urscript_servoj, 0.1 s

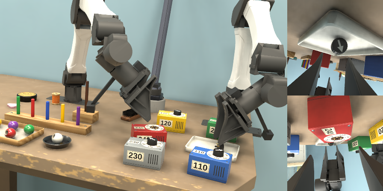R joints 39 31 79 50 43 -68, 363 67 89, -28 71 -64, -91 -41 -6, 75. L joints -17 -5 134 48 41 -84, 312 272 40, 25 -71 -65, 93 36 -3, 40. Camera 1200 283 348, -94 -25 -23, -28 96 9
servoj([0.6759, 0.5444, 1.3846, 0.8676, 0.7505, -1.1949]) # right
rq_move(0) # right
servoj([-0.2926, -0.0788, 2.3377, 0.8298, 0.7149, -1.4610]) # left
rq_move(121) # left

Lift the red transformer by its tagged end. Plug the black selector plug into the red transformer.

servoj([-0.3810, -0.0269, 2.3329, 0.8939, 0.5891, -1.6050]) # left
